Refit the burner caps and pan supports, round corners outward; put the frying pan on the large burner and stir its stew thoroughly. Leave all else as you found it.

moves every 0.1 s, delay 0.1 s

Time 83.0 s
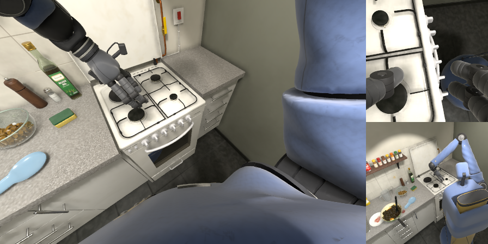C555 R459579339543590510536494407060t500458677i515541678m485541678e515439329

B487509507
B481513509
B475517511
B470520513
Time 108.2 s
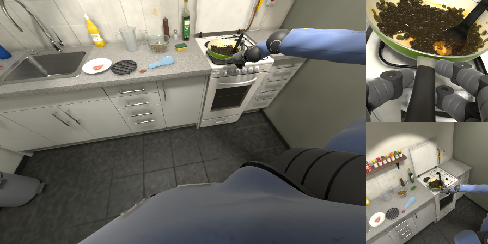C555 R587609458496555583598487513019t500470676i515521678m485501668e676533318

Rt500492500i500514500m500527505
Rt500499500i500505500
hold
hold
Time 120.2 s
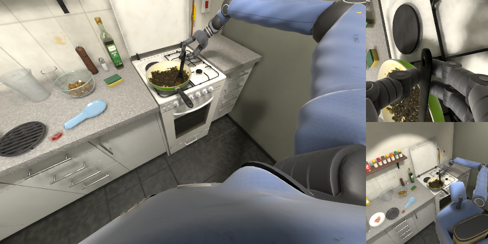C555 R505603461426567492566574509006t500481677i515508678m485512678e626532369

Rt500515494i500490496m500491496
Rt500523489i500484492m500485492
Rt500524488i500482491m500484492
R500499499t500524488i500481490
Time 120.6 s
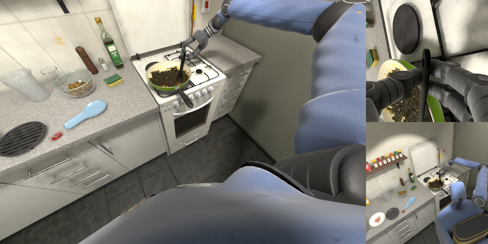C555 R505603461426567492566574509001t500484676i515506678m485509677e626532369

hold
hold
hold
R497490500502500499500
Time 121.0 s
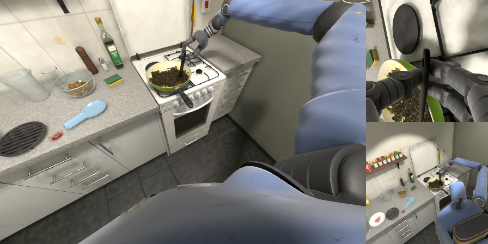C555 R505603461426567492566574509000t500485676i515506677m485508677e626532369

R495482500504500499500
R493476500506500499500
R491473499507499498500
R486472498508499494500
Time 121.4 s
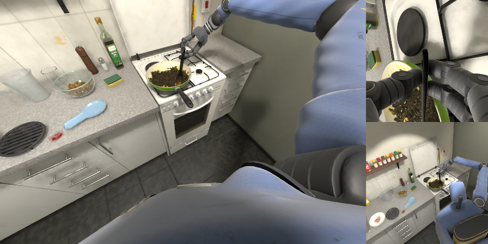C555 R504597462427568495567573513000t500485676i515505677m485508677e626529368

R480471496510499490500
R475472494511499488500
R474473494511499487500
R475474493511499487500
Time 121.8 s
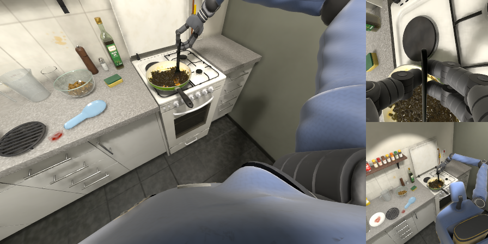C555 R496586461436577504575561524000t500485676i515505677m485508677e621517369

R477474492512500487500e475465501
R477475490513500488500e476466499
R477474488513501489500
R479476487514502490500
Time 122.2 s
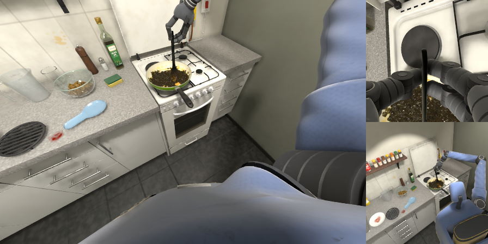C555 R486575459451585519585541534000t500485676i515505677m485508677e611501369

R480477486515502491500
R481479484515503492500
R482480482515503492500
R483481482516503493500
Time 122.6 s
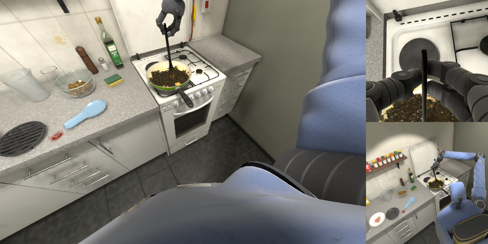C555 R478565454464585539590520538000t500485676i515505677m485508677e603489367

R484481483516503494500
R486484484513503495500
R489488488510502496500
R493493493506501498500
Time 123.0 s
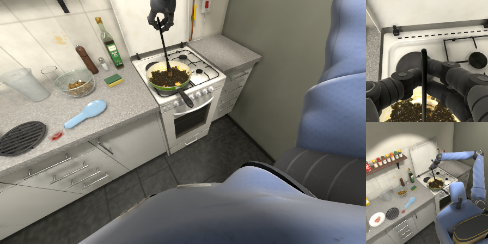C555 R472557447474577559593503537000t500485676i515505677m485508677e596480365

R498497497
hold
hold
hold
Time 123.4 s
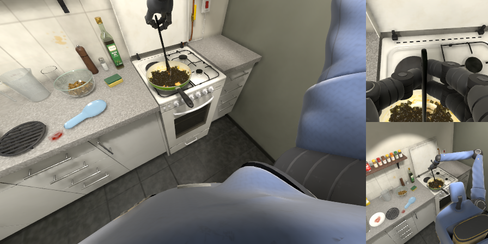C555 R470556446476574563593500536000t500485676i515505677m485508677e594478365

hold
hold
hold
hold
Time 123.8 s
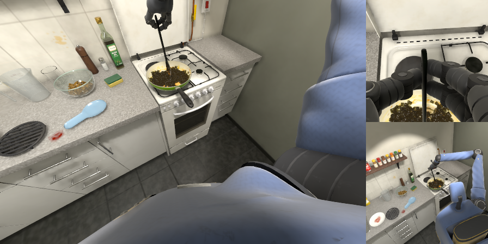C555 R470556446476574563593500536000t500485676i515505677m485508677e594478365

hold
R496504507
R492510515499500500500e490507508
R484511514
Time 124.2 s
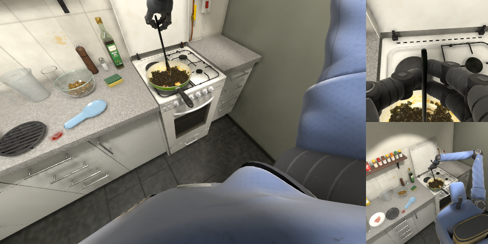C555 R470557448476574563593500536000t500485676i515505677m485508677e593479366

R476508507
R472506493
R473505478
R484502463
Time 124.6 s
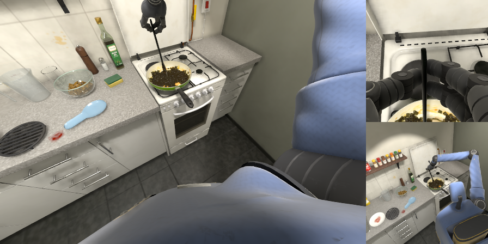C555 R461562451476575562593500536000t500485676i515505677m485508676e583480369

R498500453e504492494
R518500454
R533500462i500485492
R543501478
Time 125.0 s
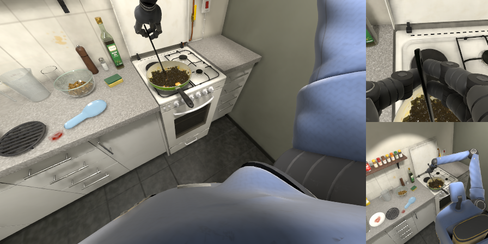C555 R460562433476574563593499536000t500484676i515503676m485509677e585476366

R548502492e548509489
R546501508e546512490
R540499520i500481491m500488495e540517493
R528499532e527518498
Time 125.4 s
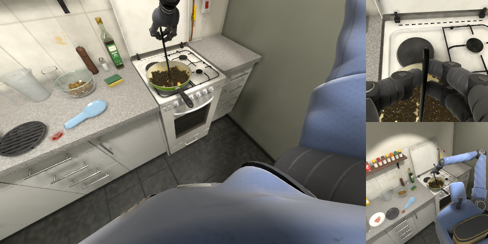C555 R479562429476574563593500536000t500485676i515506677m485507676e604478361

R516499541i500478489e512515503
R503498544e498512508
R493498544e487509511
R482498540
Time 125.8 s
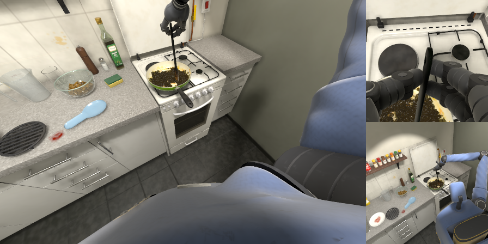C555 R487563447476575561593501536000t500485676i515507678m485507676e609484362

R473497536
R464498528
R459498519
R456497507
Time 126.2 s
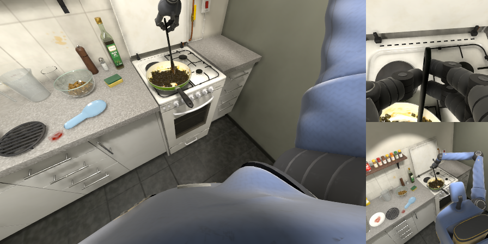C555 R477563463476576561593500536000t500485676i515507678m485507676e595485368

R454498497e460497509
R456498485
R461497475
R469498466i500482491m500485494
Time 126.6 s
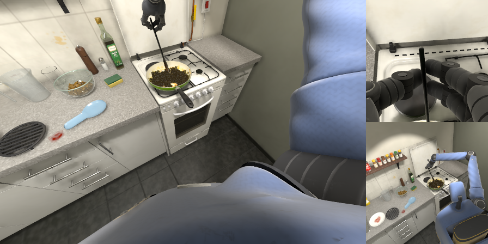C555 R458563463477575562593500536000t500485676i515504677m485509677e578483372

R477499460
R487499454
R497499452i500484492m500482493e503491494
R509499454
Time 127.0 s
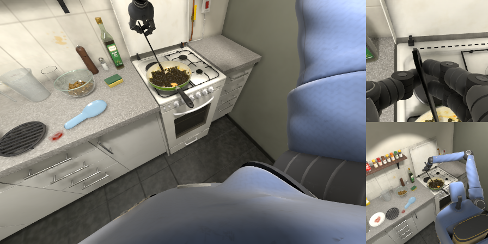C555 R448563447476574563593499536000t500485676i515503676m485511678e572480371

R519499458
R529500464
R535501471
R541500482e541503491
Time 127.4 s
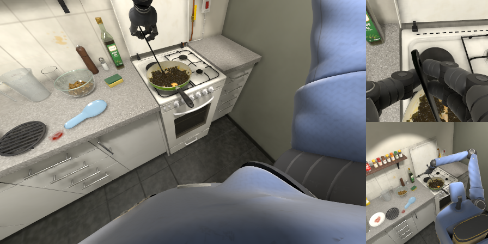C555 R456562429476574563593499536000t500484676i515503676m485511678e581476367

R544500492e545506490
R543500504e546512491
R541499515e543516493
R536500526i500482490m500486493e536518495
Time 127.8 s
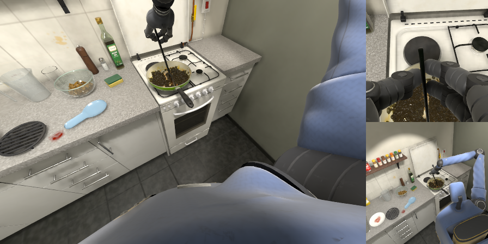C555 R474562425476574563593500536000t500485676i515505677m485508677e599477363

R529500534e528518498
R519499540e516516502
R509498543i500479489m500488494e504513506
R497498544e491511510
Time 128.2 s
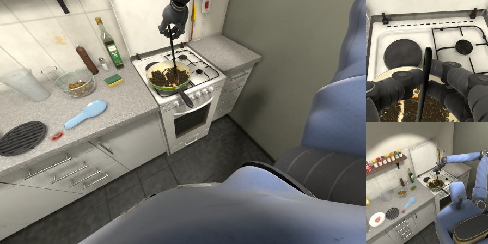C555 R487563439476575562593501536000t500485676i515507678m485507677e611484361

R487498543e481509513
R476498539e471506515
R468499532e465504516
R461498523
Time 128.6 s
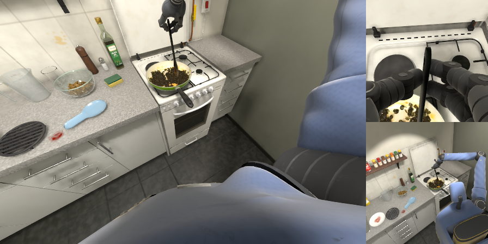C555 R482563458476576561593500536000t500485675i515507678m485508677e602486366

R457497513
R454498502
R455498491
R459498479
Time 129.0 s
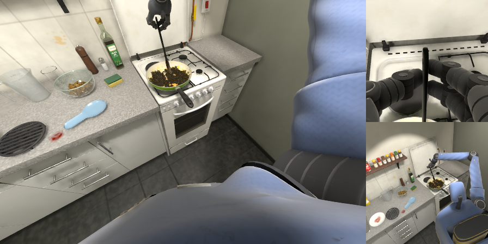C555 R465563466476575561593500536000t500485675i515506678m485509677e584486372

R465498470e474494501
R474498462e482491498
R483499456t500522489m500484493
R494499454
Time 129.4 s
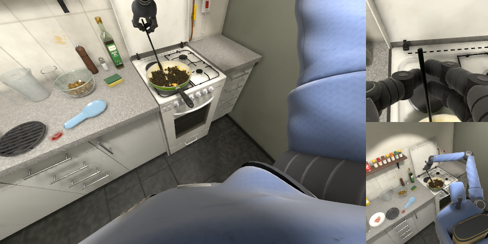C555 R449562454476575562593500536000t500485675i515504677m485510678e573482372

R504500453
R515500455i500483491m500482492
R524499460e525494492
R532499468
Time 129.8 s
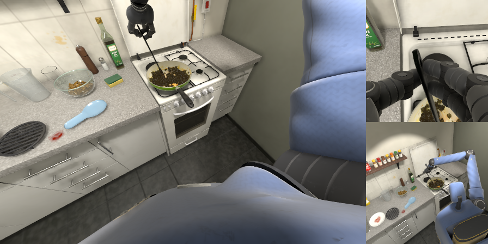C555 R451562434476574563593499536000t500485676i515503676m485511678e576478369

R536500477
R523500487
hold
hold
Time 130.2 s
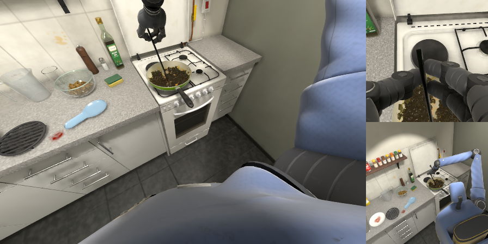C555 R464562424476574563593500536000t500485676i515504677m485510677e589477366

R497500499
hold
hold
hold
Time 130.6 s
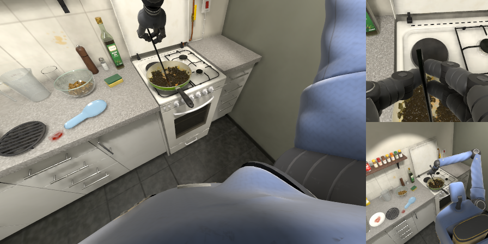C555 R464562424476575562593500536000t500485676i515504677m485510677e589477366

hold
hold
hold
R520498499
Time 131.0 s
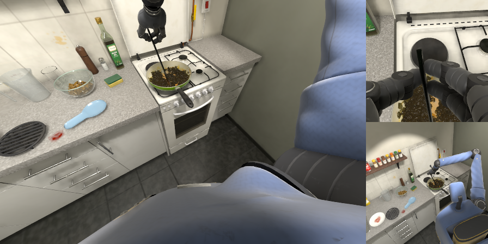C555 R464562424476575562593500536000t500485676i515504677m485510677e589477366

R539497502500501500500e541508491
R546497510e546512490
R540498519e541516493
R531499529i500479489m500486493e531517497
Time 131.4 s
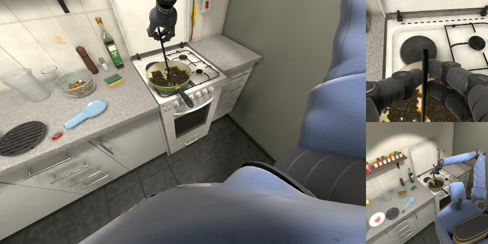C555 R477562426476574562594500535000t500485676i515506678m485508677e602479363

R522499537e521516500
R512499542e509515504
R503498544e498512507
R492497544i500477488m500488494e486509511
